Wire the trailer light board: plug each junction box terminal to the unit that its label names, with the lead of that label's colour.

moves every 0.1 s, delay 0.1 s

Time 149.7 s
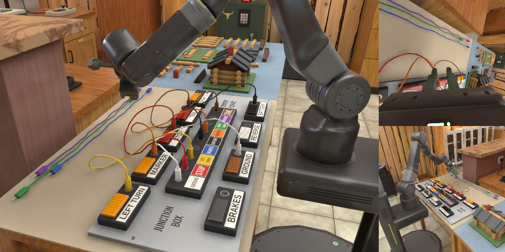C527 R458593490498574568486433573022e527490445

R495501564502481473500
R495503564502481473500
R495504564501481473500
R495506564500482472500
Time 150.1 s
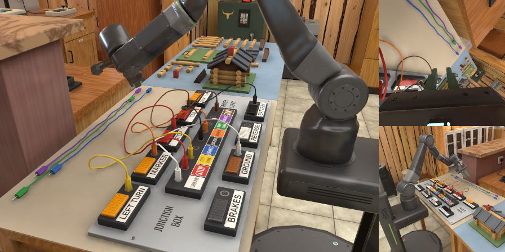C527 R455594515508571570447444563022e521495455

R496508564499482472500
R495512563498483473500
R496515562497483473500
R496519559497485476500
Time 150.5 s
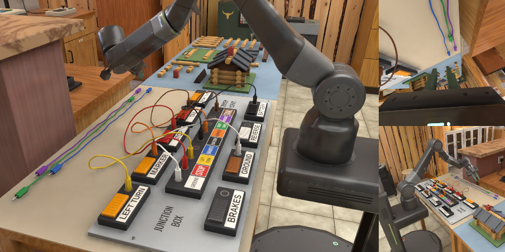C527 R453599546520567572412480543022e511510474

R497524555498488481500
R498528546499492488500
R499530535499496494500
R499529523500498498500
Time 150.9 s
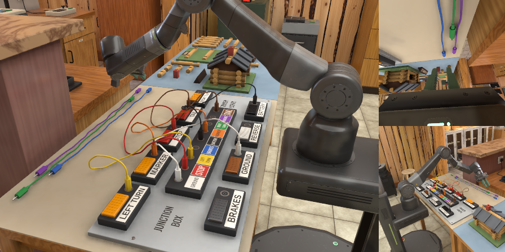C527 R452611566525565572405500532022e505525486

R500526513
R501517505
R501506501
R501501500500500500500
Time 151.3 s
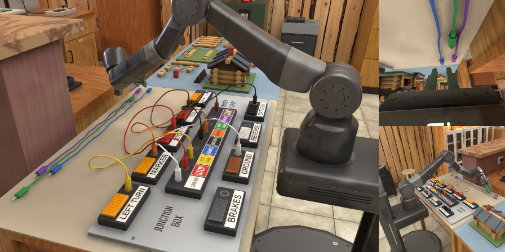C527 R452619570524564573405500532022e503531489

hold
hold
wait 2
R500499498
hold
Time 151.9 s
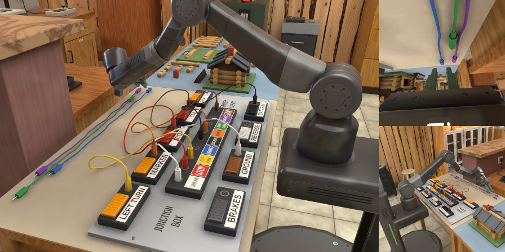C527 R452619570524564573405500532022e502531489

hold
hold
R504502508
R507506518
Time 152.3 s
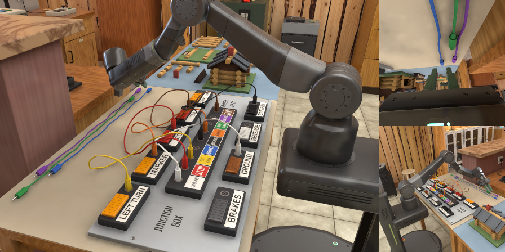C527 R452619571524564573405500532022e503531490

R510511524500499500500
R510513524
R508514520
R505514515
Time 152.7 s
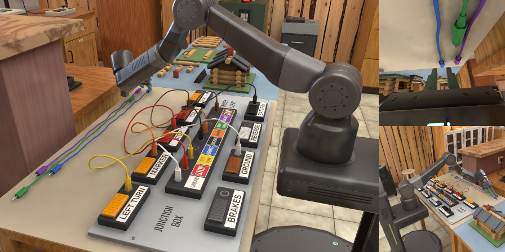C527 R455625582524564573405500531022e503536497

R504512508
R503509503
R501504501
hold
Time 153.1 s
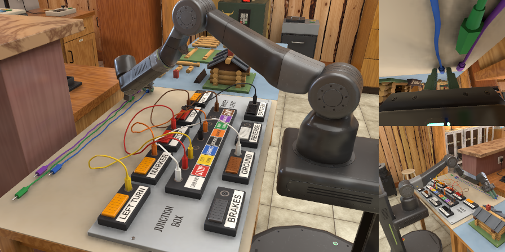C527 R456629584524564573405500531022e503539499

hold
R500499499500500501479
hold
hold
hold
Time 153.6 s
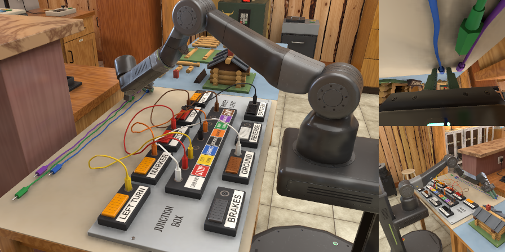C527 R456629584523565573405500531018e503539499

hold
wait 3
R501490497
R501480495
R502470490499500501500
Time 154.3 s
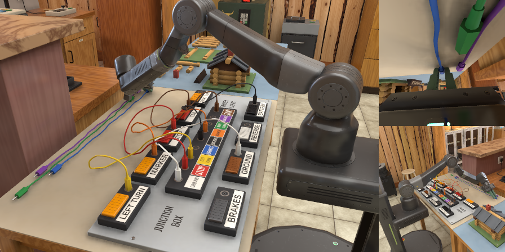C527 R456628584523565573405500531014e504538498

R503465484497500501500
R506460475494500503500
R509458468491501506500
R513459462488501508500
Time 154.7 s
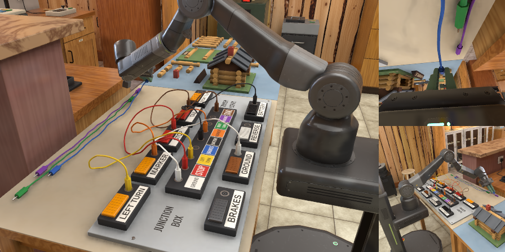C527 R458612575521570569405498530014e511519491

R516464458485501509500
R518469454483501510500
R519473450482502510500
R520478447482502510500
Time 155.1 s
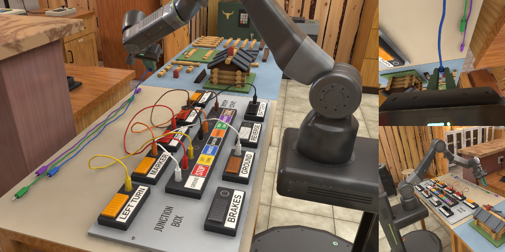C527 R465597557510585551406492533014e525498481

R520482445481502510500
R521485444481502510500
R522488443480502510500
R522491443480502509500
